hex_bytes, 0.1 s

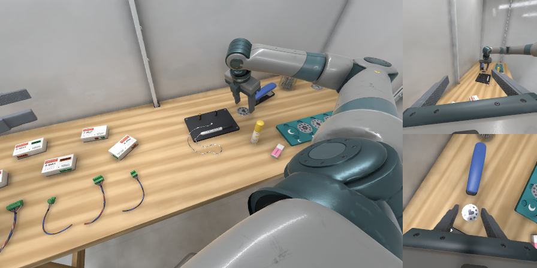R 182 496 598, 27 94 23, 64 0 -77, 66. L -400 268 324, 75 11 65, 66 -16 -74, 128. Base. Camera 526, 0 75 66, 100 0 0

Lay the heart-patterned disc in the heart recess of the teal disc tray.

80080C8088008008007B1800800800800800800000800800800
